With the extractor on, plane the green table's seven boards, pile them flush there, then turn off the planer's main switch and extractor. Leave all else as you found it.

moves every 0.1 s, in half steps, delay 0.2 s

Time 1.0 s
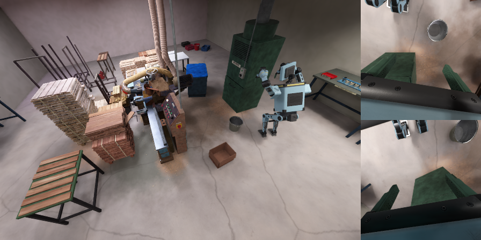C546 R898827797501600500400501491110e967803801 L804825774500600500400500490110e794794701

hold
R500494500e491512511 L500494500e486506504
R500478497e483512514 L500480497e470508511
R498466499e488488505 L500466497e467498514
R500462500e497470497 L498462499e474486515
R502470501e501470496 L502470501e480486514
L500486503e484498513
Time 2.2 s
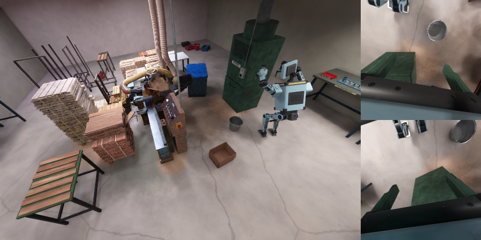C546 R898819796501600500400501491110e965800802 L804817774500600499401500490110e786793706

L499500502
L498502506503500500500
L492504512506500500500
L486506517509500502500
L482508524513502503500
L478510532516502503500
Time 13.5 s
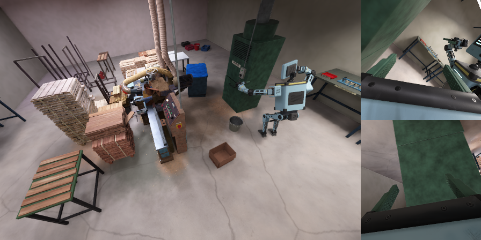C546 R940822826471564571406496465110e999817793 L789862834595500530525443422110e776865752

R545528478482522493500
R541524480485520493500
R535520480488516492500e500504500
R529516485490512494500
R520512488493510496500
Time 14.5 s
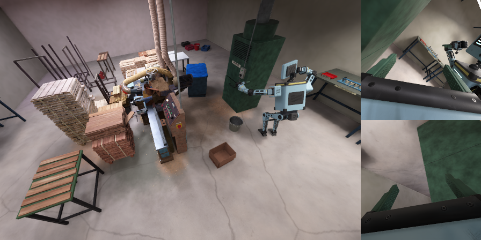C546 R955832818494579561400500491110e999817791 L789862834595500530525443422110e776865752

hold
B503502500
B509507501
B516513501
R496502505 B524519502
B531525502
B537529503
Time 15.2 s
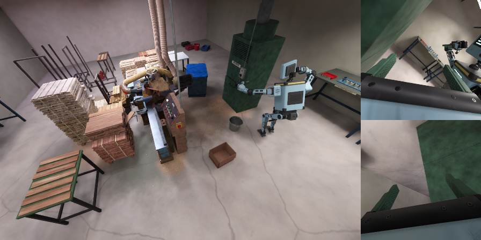C546 R951832822494579562400500490110e999817797 L785862838595500531525443422110e771865757

B541532503
B543535504
B544536504
B544535503
B542533503
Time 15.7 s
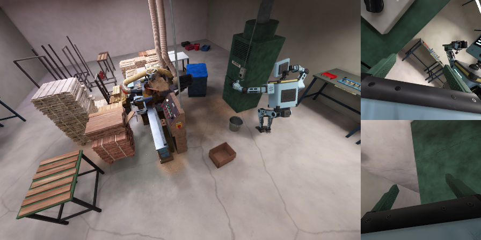C546 R931832842493579561401500489110e999817818 L764862856595500532526443422110e750865775

B539531503
B534527503
B528522502
B521517501
B513511501
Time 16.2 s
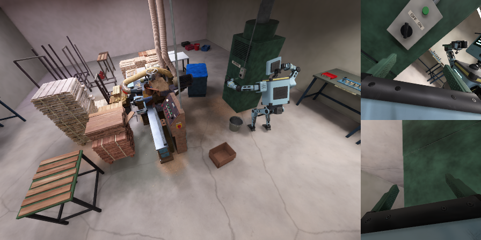C546 R910832862493579561401500488110e984817837 L743862874595500533527443423110e732865792

B506504501
hold
hold
hold
hold
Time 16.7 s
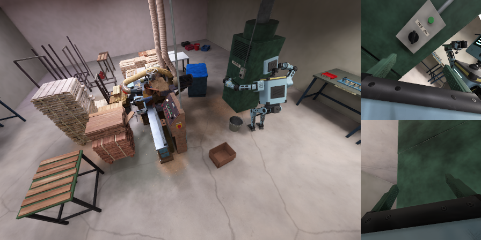C546 R906832866492579561401500488110e981817841 L739862878594500533527443423110e729865795

L516500521500500500460
L539500544500500500460
L556500563500500500460
L560500569500500500460
L552500560500500500468
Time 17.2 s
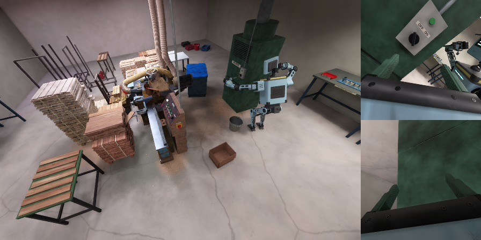C546 R906832866492579561401500488110e981817841 L745862884594500533527443422084e732866800

L539500544
L522500524
hold
hold
hold
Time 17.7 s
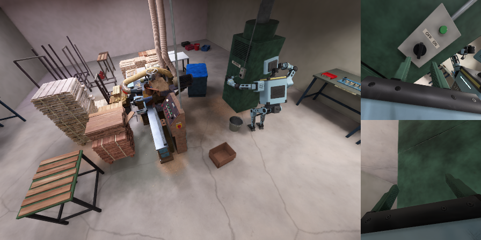C546 R906832866492579561401500488110e981817841 L755862896595500533527443422045e736867808

L522500508
L544502516
L556504521
L556502521
L548502517
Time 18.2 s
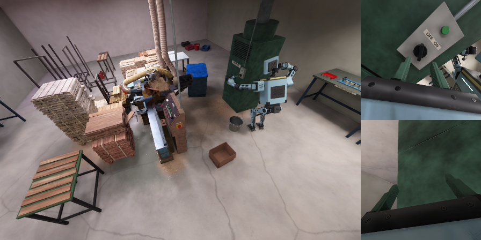C546 R906832866492579561401500488110e981817841 L761863898594500533527443422045e737869808

L541500514
L537500513
L532500512
L518502507498498499500
hold
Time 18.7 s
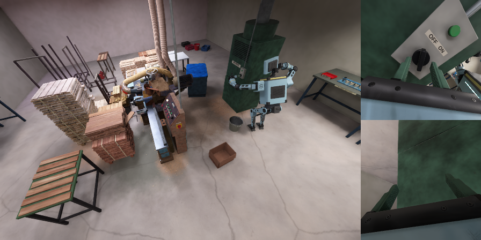C546 R906832866492579561401500488110e981817841 L773863902594500533527443422045e739871810

L500500500500500500500
hold
L500500500500500500460
L500500500500500500460
L500500500500500500460
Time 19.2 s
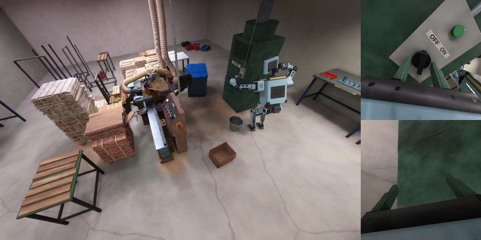C546 R906832866492579561401500488110e981817841 L775863903594500533527443423045e739871809

L500500500500500500470
hold
hold
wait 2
L497502503513500506500
L497502503529500512500
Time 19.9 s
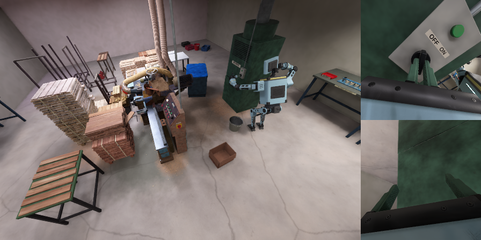C546 R906832866492579561401500488110e981817841 L775863902594500533527443423012e738871809

L497502503544500516500
L497502503557500519500
L497502503563498522500
L497502503563498522500
L497502503563498522500
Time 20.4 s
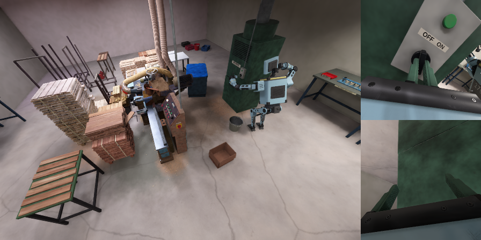C546 R906832866492579561401500488110e981817841 L775863902594500533532477408012e740873810

L497502503564498523500e503504503
L497502503563498522500
L497502503561498520500
L497502503551498517500
L497502503538498511500
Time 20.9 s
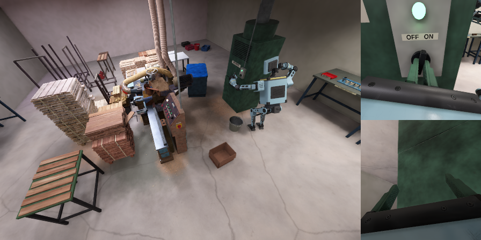C546 R906832866492579561401500488110e981817841 L775863902594500533530537412012e741875811

L497502503520498507500
hold
hold
L497502503503498500533
hold
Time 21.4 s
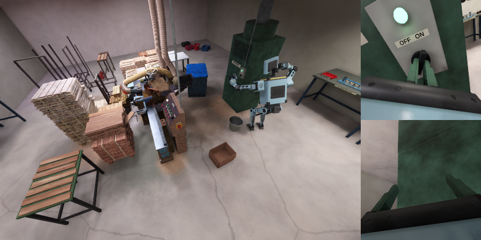C546 R906832866492579561401500488110e981817841 L775863902594500533527557423012e742876811

hold
hold
L497500497
L472500490
L442500479
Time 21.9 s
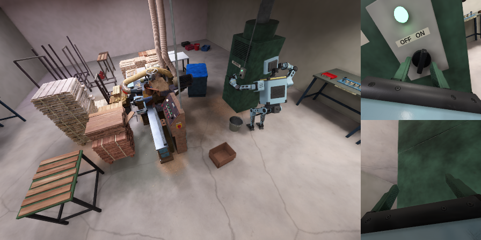C546 R906832866492579561401500488110e981817841 L774863903594500534527558424045e742876811

L417498469502502504500
L410496461504502508540
L438490458509504518540
L477486459512506529540
L503486466514506536540
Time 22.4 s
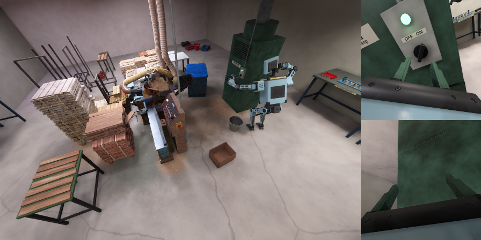C546 R906832866492579561401500488110e981817841 L756862895594503533524561424056e737870808

L513484469514506536532
L517484470514508536500
L515484470514508536500
L513484472514506536500
L515484470514506536500
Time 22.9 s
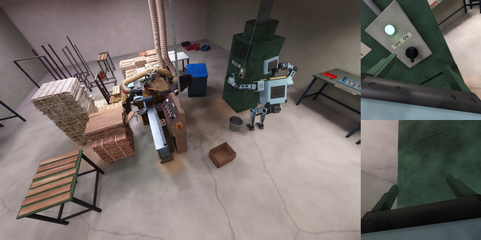C546 R906832866492579561401500488110e981817841 L758858886591529529497574433109e731865800

L515484470516508534500
L513484472516508534500
L510484472514506536500
L510482472514506536500
L510482472516506534500e487472478
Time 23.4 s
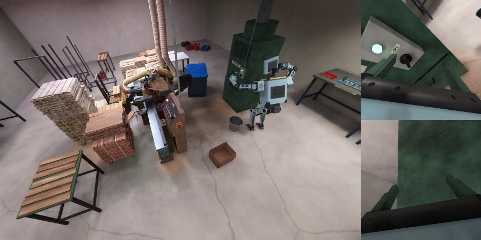C546 R906832866492579561401500488110e981817841 L761854879579554529468577445109e727859794

L510482472516506534500
L510482472514508536500
L512482473514508536500
L512482473514506536500
L510480472514506533500
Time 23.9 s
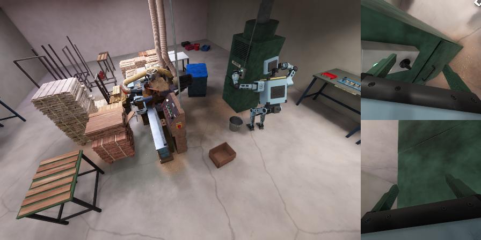C546 R906832866492579561401500488110e981817841 L764849871560573534440568458109e725853790

L509480474514506533500
L509480474514506536500
L509478474514508536500
L509478474514508536500
L509480474514506536500
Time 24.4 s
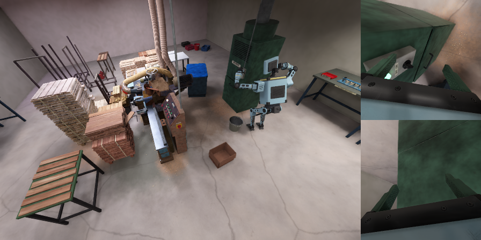C546 R906832866492579561401500488110e981817841 L767843864536583542418550471109e724848788

L509478474514506533500
L509476474514508533500e500478500
L511476475514508536500e498470496
L511476475514506536500e498468496
L509478477514506533500e498470496
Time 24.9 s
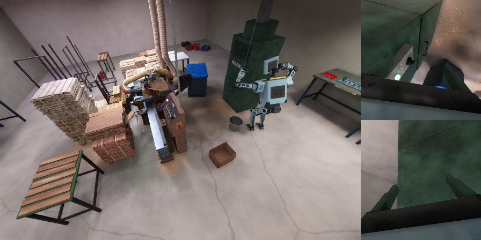C546 R906832866492579561401500488110e981817841 L769837857511585552405524482109e724843789

Re498498499 L507480480511506527500e499472492
L504486485507504519500e501476493
L504492493505502510500e500488494
hold
L500500500500500500500
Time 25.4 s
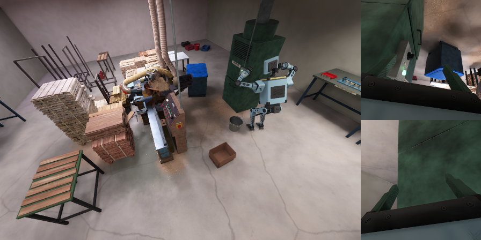C546 R906832866492579561401500488110e981817841 L772832851493579561401500488109e724836787

hold
B499499501
B495498506
B488495516
B479491529
B470488541
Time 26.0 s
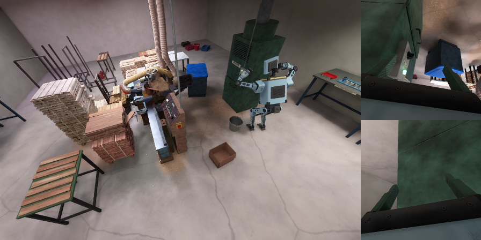C546 R905832866492579561401500487110e980817841 L771832850492579561401500487109e724836782

B463484551
B457481559
B452478566
B448477572
B445475577
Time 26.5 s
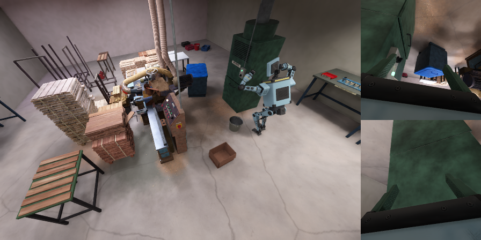C546 R895832853481579559405500469110e974817842 L767832813481579558405500469109e734836734

B444474578
B444474577
B446475575
B449477572
B453479566
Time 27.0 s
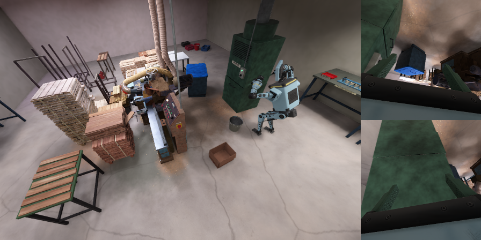C546 R886832829465579551418500443110e963817842 L774831755465579551418500443109e765836670

B458481559
B465484549
B472488539
B480492528
B488495516
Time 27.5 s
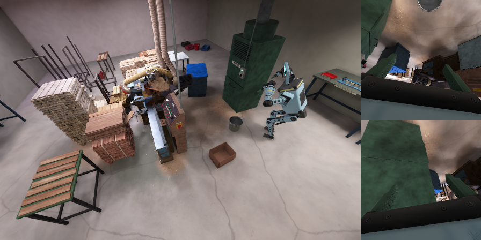C546 R883832810455579542432500426110e956817840 L790831713455579542432500426109e797836631

hold
hold
hold
hold
hold
